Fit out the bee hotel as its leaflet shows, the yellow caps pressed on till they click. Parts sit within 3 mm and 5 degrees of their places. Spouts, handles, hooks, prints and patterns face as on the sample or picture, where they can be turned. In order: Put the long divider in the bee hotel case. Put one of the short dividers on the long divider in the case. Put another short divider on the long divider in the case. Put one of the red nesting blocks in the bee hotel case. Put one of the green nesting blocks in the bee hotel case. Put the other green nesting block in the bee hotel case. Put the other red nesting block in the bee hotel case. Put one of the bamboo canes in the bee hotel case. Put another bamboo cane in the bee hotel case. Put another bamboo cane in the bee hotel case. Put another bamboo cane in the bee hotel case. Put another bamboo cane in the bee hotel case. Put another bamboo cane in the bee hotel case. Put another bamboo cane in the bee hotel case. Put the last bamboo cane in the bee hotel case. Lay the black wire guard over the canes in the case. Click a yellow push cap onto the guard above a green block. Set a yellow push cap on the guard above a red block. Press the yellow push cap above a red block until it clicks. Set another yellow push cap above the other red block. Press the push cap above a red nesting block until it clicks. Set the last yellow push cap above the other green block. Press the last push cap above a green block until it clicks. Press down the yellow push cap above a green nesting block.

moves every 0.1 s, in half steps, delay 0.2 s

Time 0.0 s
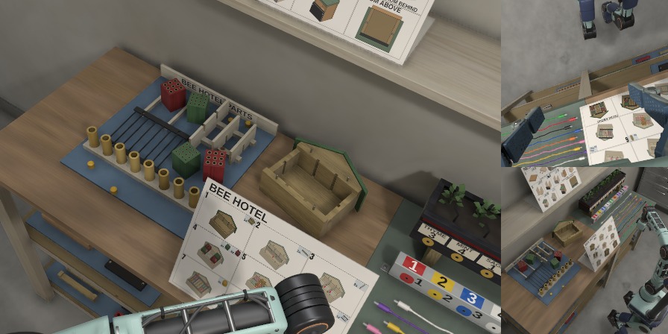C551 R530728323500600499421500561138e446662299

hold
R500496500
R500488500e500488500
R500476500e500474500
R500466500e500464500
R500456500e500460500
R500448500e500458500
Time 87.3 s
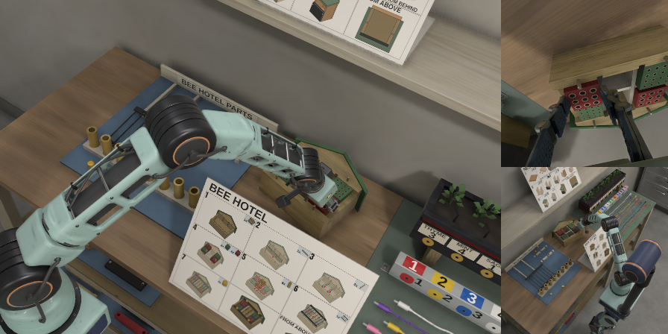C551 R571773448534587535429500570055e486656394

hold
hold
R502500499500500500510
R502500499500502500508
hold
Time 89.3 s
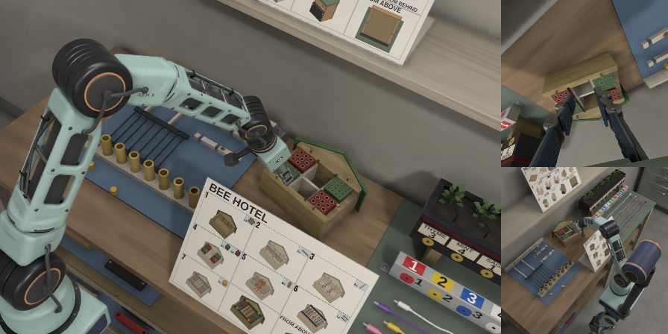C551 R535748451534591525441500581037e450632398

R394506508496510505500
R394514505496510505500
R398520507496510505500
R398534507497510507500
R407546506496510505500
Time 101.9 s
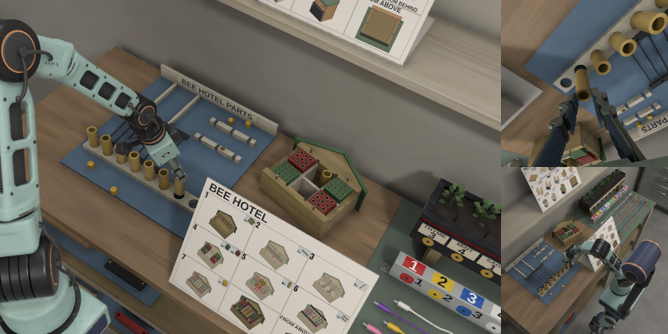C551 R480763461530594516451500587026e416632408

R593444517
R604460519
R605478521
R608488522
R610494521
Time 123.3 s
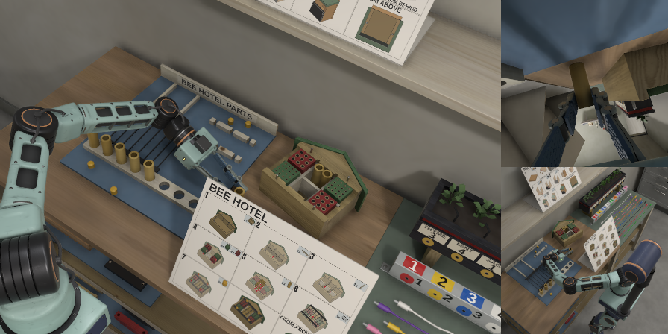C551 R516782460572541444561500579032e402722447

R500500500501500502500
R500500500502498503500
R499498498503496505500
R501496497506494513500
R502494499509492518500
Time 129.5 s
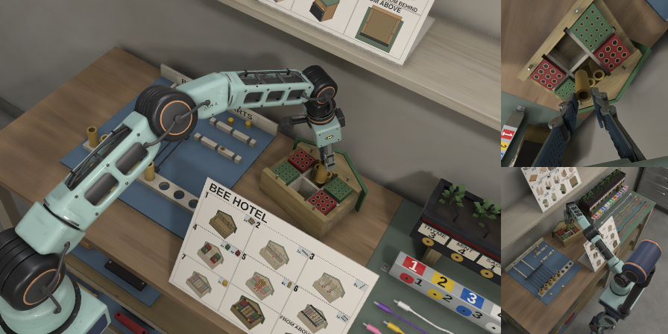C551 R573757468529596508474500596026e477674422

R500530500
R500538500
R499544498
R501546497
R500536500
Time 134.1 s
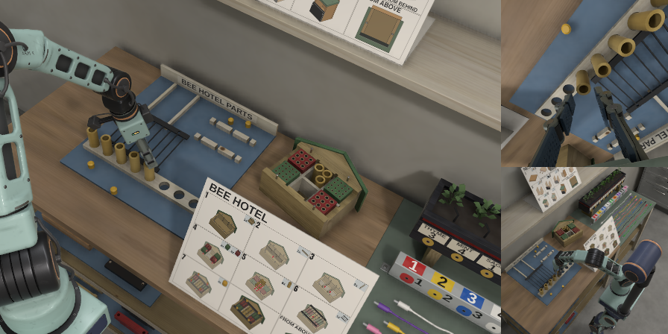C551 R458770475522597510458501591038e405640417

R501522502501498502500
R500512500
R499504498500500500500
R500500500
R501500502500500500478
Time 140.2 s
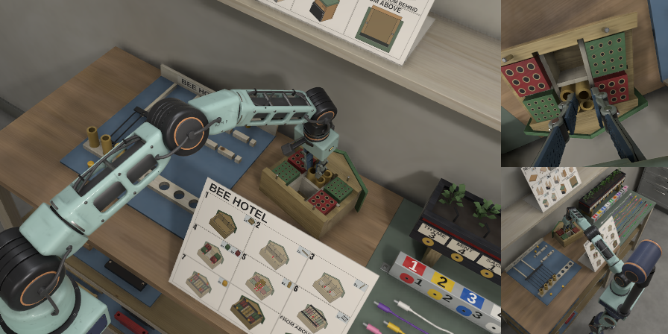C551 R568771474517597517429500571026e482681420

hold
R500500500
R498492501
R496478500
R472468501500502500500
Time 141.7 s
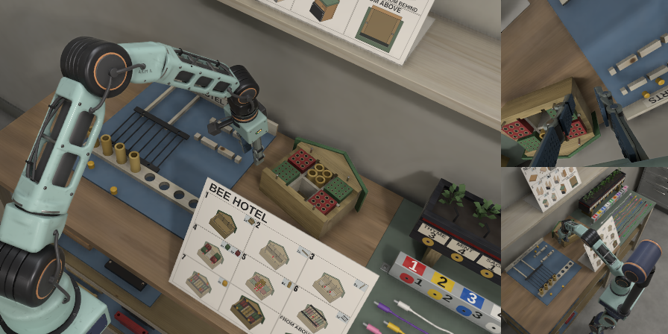C551 R519763477520597515439500580038e444649423

R391500507498508501500
R388500507498508501500
R393500506498510501500
R391500507498510501500
R388502507498508501500
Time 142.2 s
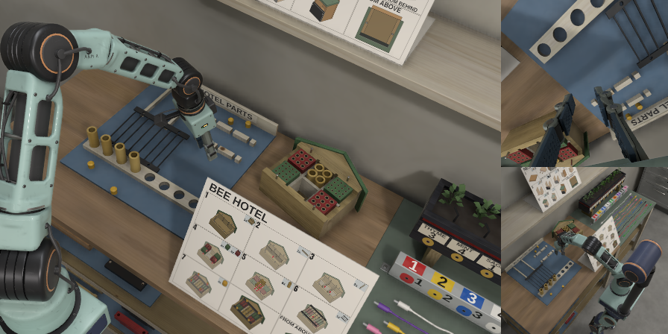C551 R492762478521597513446500584038e428643421

R390502505498508501500
R391504507498508501500e426502488
R393510506498508501500e427506489
R394516505500510500500e433510490
R419522506501508502500e448512497
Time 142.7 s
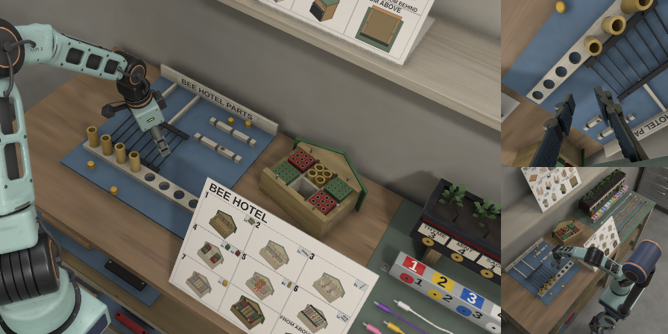C551 R459763481522597510454501589038e403641417

R454528503e472516508
R484524501498502501500e492512510
R496512500e500506504
hold
hold
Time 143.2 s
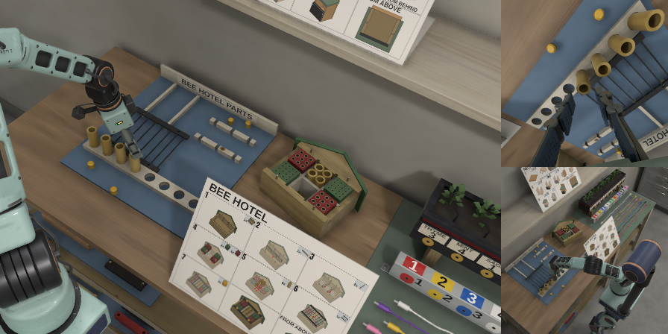C551 R447769481522597509458501591038e395644418

R500500500
R500506500
R500514500
R500520500
R501522502
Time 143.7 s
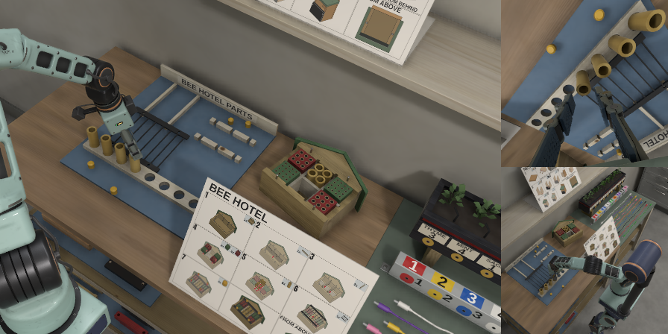C551 R447770481522597509458501591038e396645418

R501518502
hold
hold
R499500498503498501478
hold
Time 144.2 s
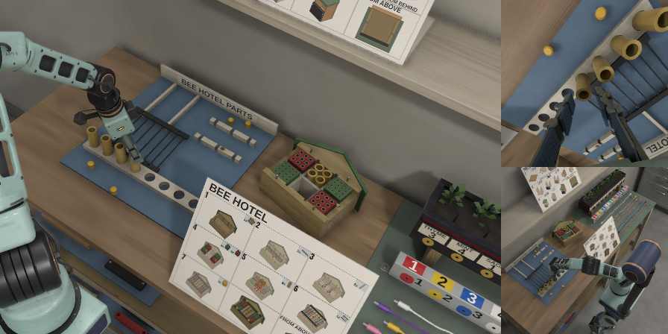C551 R447774482522597509458501591038e396647420

R500500500500500500500
hold
hold
hold
hold
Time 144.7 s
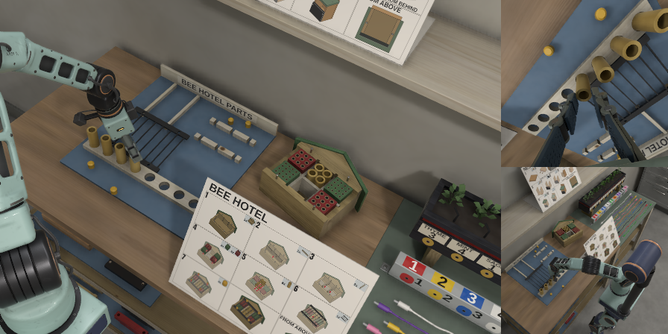C551 R447774482522597510457500590026e396646420

hold
R500484500
R500466500
R506444498500504500500
R515426498500506500500
R539420494500508500500
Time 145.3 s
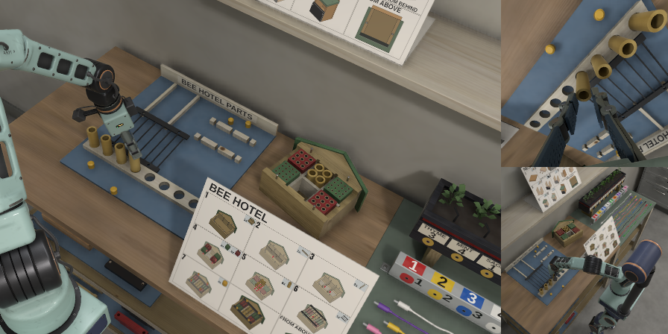C551 R448767482522597510458500591026e396643417

R566426489498510501500
R589440487498512501500
R599458485499512498500
R608472484501510497500e540500515
R608484484502510499500e544506522
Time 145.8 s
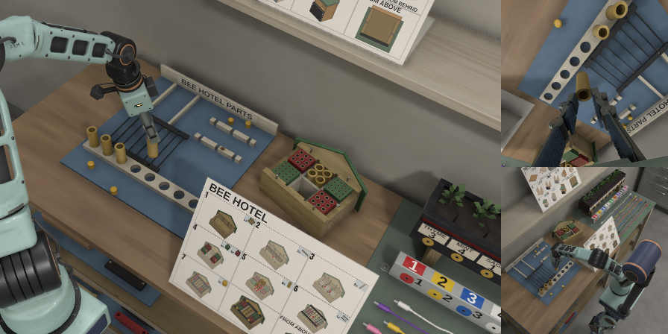C551 R464750479522597508466500594026e402637412

R610492483500510500500
R610498483499510498500
R610500483501510497500
R610500483502510499500
R611500482500512500500
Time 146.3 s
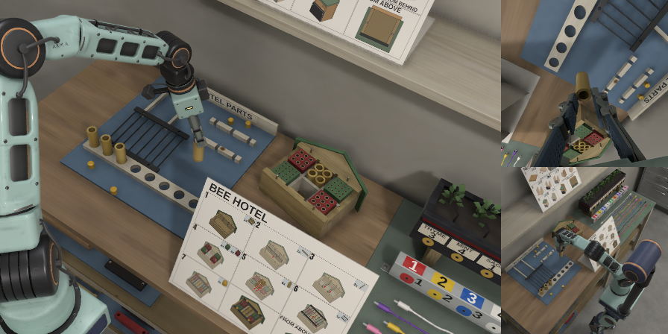C551 R496747474523597505476501597026e419640419

R610500483500512500500
R610502483502510499500
R610502483502510499500e567536519
R609500481501510497500
R610500483501510497500
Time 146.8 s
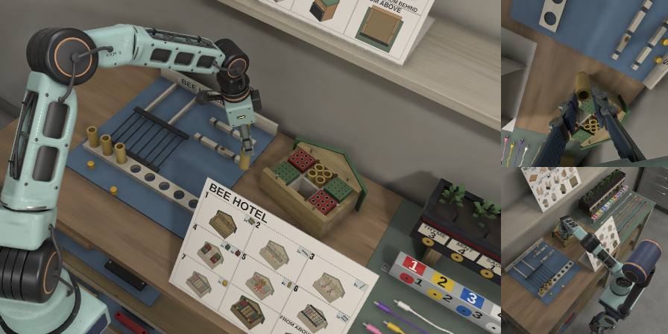C551 R527747468523597503486501599026e439649425

R610502483502510499500
R610504483502510499500
R607508482501510497500
R596510484501510497500
R565516490
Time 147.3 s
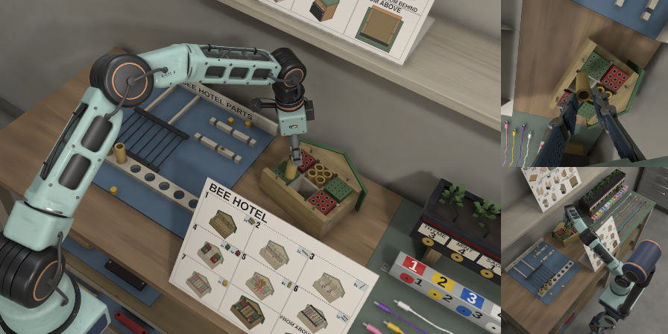C551 R557748463524597500496501600026e462663426

R533520496502504499500
R510514501
hold
hold
hold
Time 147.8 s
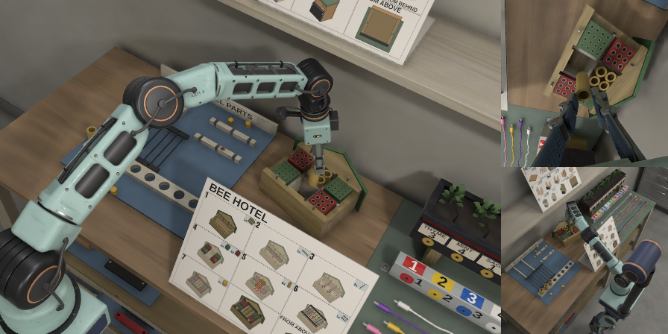C551 R566752462524597500500500600026e470670425

hold
R501504502
R501510502497500499500
R500516500
R500516500
R500518500
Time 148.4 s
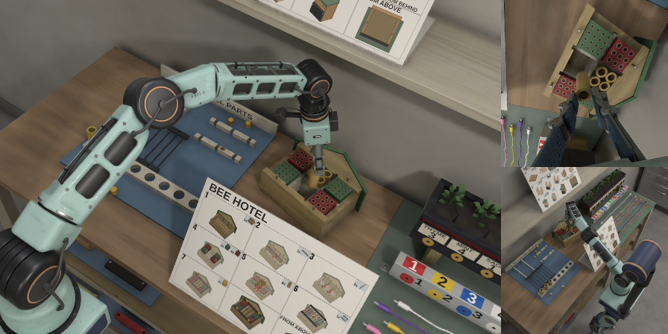C551 R566753462524597498500502600026e471672426

R500520500
R500524500
R500524500
R500532500
R501540502
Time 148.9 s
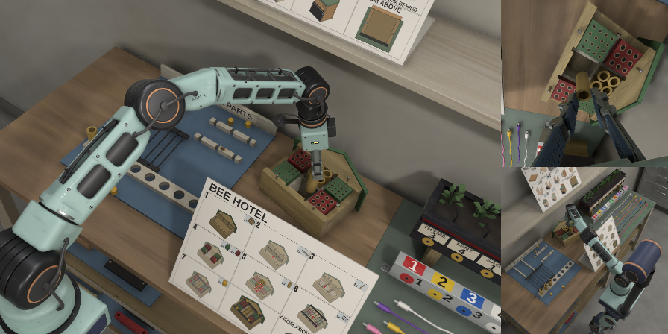C551 R566759462524597498500502600026e471674426

R503546501e505526508
R503544501e505526508
R500536500e502516506
R500526500e502510503
R500512500e501504502
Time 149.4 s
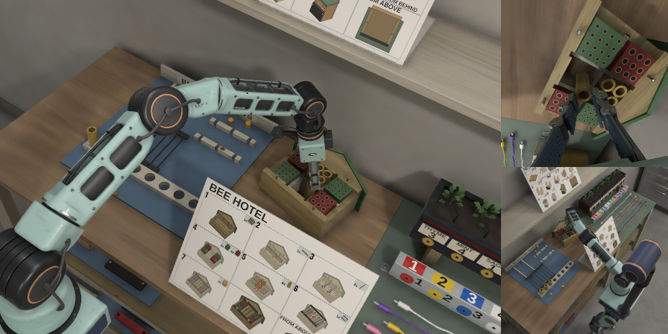C551 R567770462524597498500502600026e472679428

Re501504502
hold
hold
R500500500500500500510
R500500500500500500509
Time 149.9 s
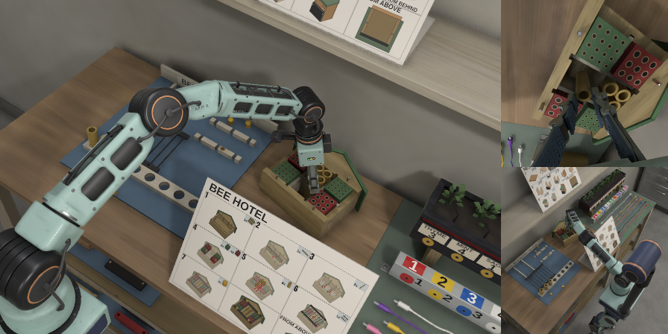C551 R567772462524597498500502600026e472680428

hold
hold
R500498500
R498484501501498502500
R489470502501496502503
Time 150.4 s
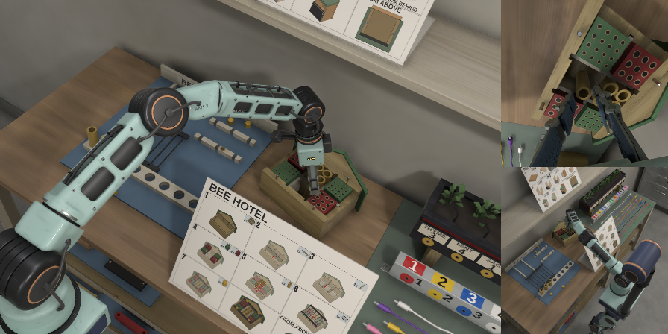C551 R567772462524597498500502600035e472680428

R458464508498494501500
R421466517498492501500
R402474521499490503500
R395484521499488503500
R394494519498488504500
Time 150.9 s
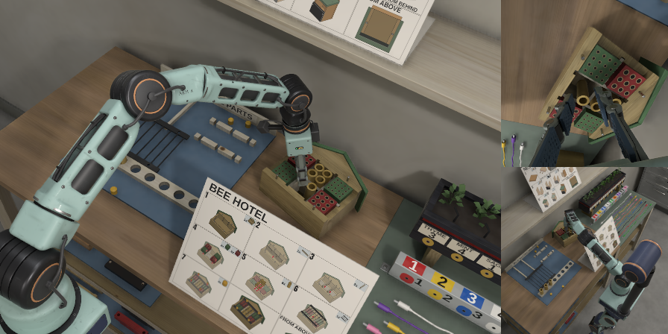C551 R552764465523597500493501600038e460667430

R391496522498488504500e423458506
R392498523499488503500
R393500522499488503500
R392500521498488504500
R395498521498488504500
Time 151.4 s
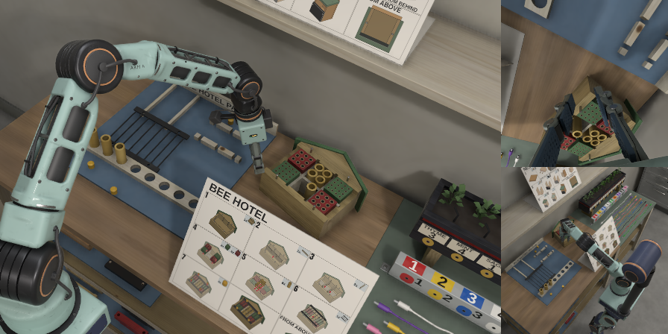C551 R522763471521598503481501598038e440655430

R392500521498488504500
R392500521498488504500
R395500521499488503500e440482488
R392500523500488504500e440484488
R393500522499490506500
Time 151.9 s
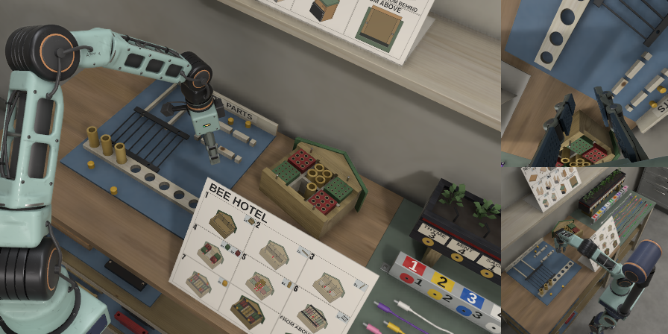C551 R493762477518598504470502595038e423648426

R393498522498488504500
R392502521499488503500
R392502521499488503500
R394504519499488503500
R393506522499488503500
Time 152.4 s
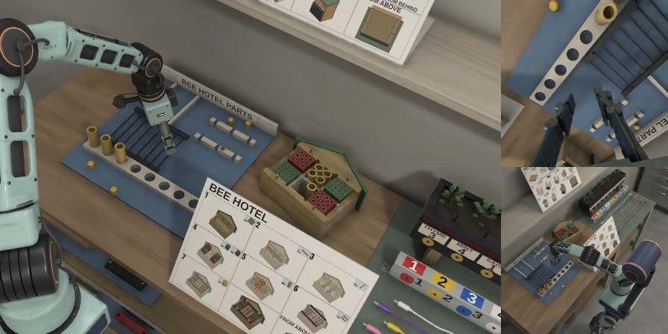C551 R467763483516599505461501592038e411645423

R398512522498488504500
R407518518498490504500
R438524513499492503500e473514503
R467526507e485514507
R491518501501498502500e496508505
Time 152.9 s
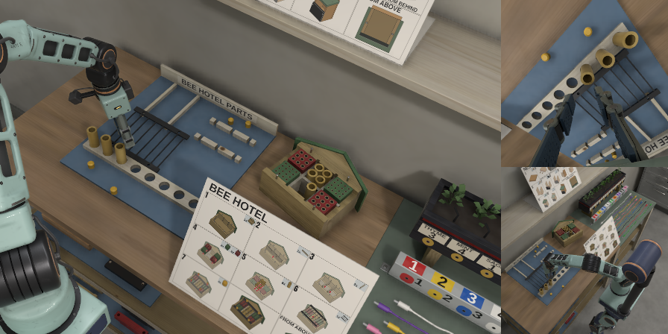C551 R440766488513599505451502587038e399645420

hold
hold
hold
R501510502
R501520502
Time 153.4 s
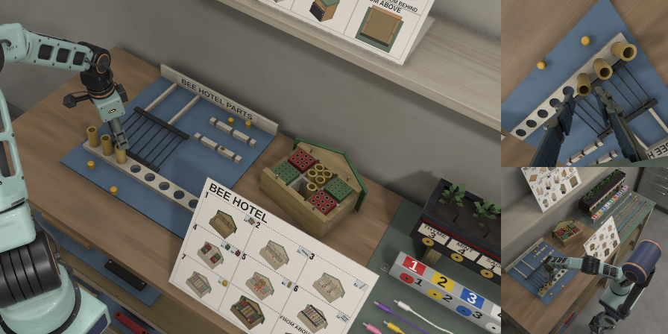C551 R437769488512599506450501586038e397647421

R501524502
R500522500
hold
R498504501
hold
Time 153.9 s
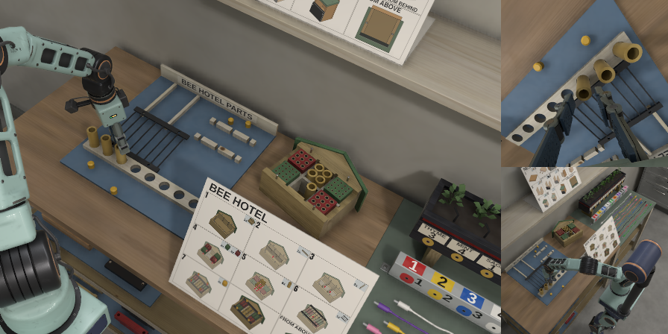C551 R437774489512599506450501586038e397649423

R500500500500500500478
hold
hold
hold
hold
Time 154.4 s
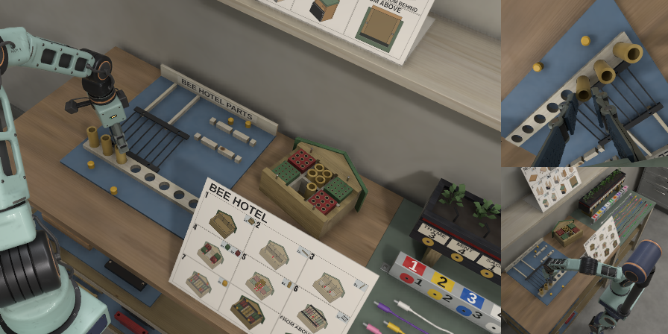C551 R437774489512599506450501586026e397649423

hold
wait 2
R500486500
R500468500
R503446498
R512430497500498500500
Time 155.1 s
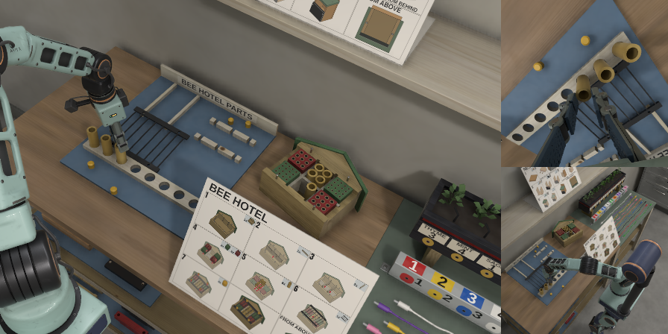C551 R437771489512599506450501586026e397648422

R536422494500496500500
R560424490500494500500
R581440487500494500500
R595454485500494500500
R603472483500494500500
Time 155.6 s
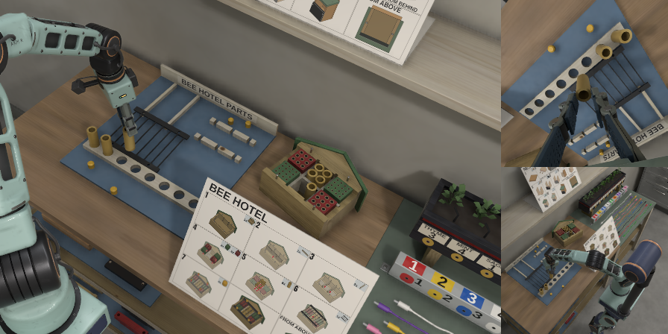C551 R449751487512599507446500584026e404639414

R605482483499494498500e545500512
R605490483499494498500e546506516
R605496483500494500500e551510517
R608500484500494500500e556512517
R605502483501494497500
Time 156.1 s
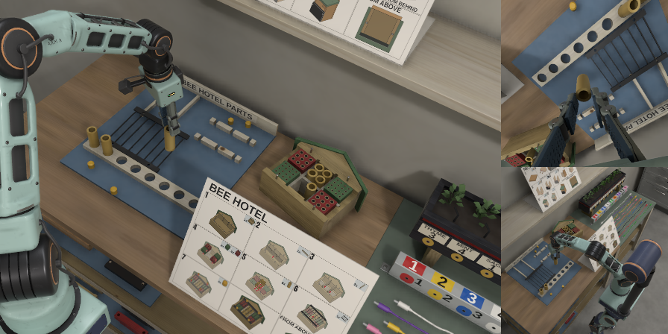C551 R475747482511599507442501581026e415638416

R604500484501494497500
R605500483
R609500481500496500500
R609500481500494500500
R605500483502494499500
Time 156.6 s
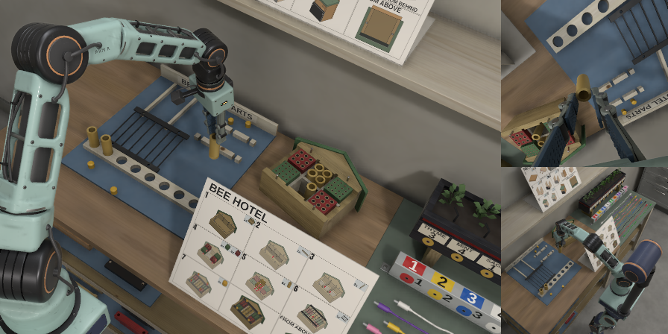C551 R504747477511599507438501578026e432642420

R607500482502494499500
R605500483502494499500
R609500481501494497500e571546505
R607502482501494497500
R605502483502494499500
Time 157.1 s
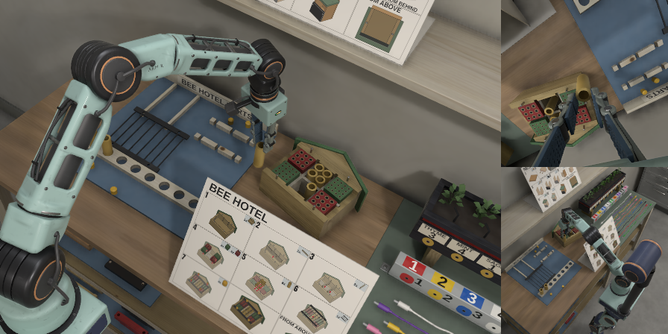C551 R536747472510599508433501574026e456654422

R601506484502494499500
R594512484
R558520492502498499500
R527522497501498497500
R507512500
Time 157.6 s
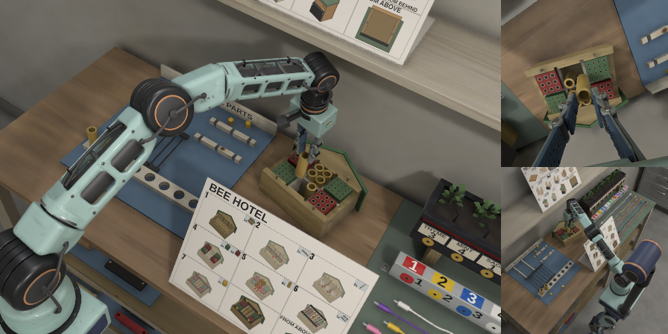C551 R560749467510599508430501571026e475668420

hold
R500498500500500500500
R500500500
hold
hold
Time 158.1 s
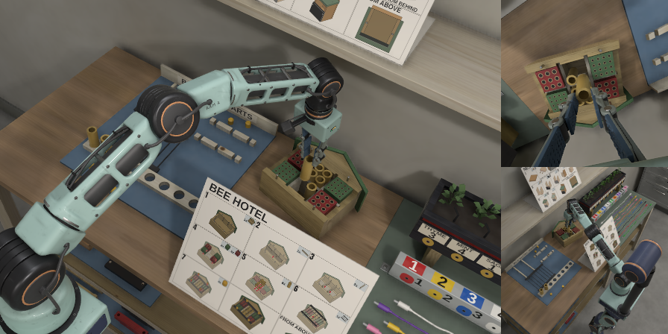C551 R562752467510599509429501571026e478672419

R500504500
R500510500
R500516500
R500518500
R500520500
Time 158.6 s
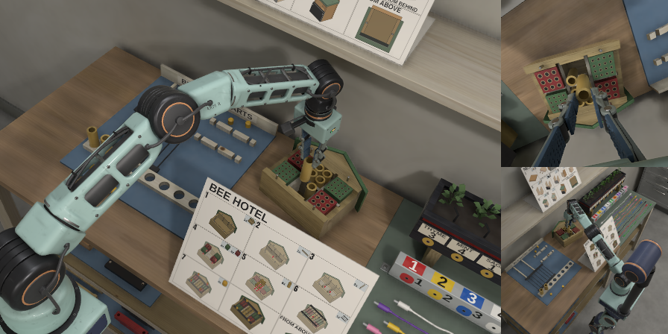C551 R562753467510599509429501571026e478672419

R500520500
R500522500
R498524501
R498532501
R501538502
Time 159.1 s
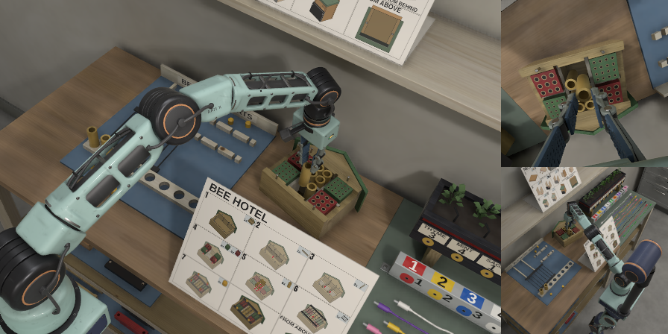C551 R562759467510599509429501571026e478674420

R500544500
R500544500
R500534500
R501522502
R500510500
